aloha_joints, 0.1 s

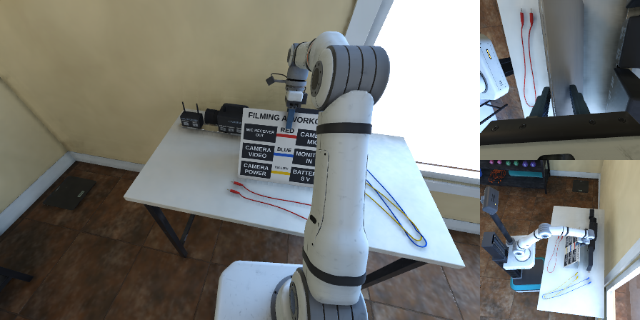R joints 0 37 75 2 89 -85, 609 12 1049, -35 4 -94, 93 -9 -35, 33. Torso joints 491. Base. Camera 2 155 1520, 66 4 -75, 6 -100 0
[-0.007, 0.639, 1.311, 0.037, 1.550, -1.479, 0.30, 0.491, 0.000, 0.000, 0.000]

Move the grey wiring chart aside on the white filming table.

[-0.015, 0.620, 1.281, 0.040, 1.598, -1.469, 0.01, 0.491, 0.000, 0.000, 0.000]
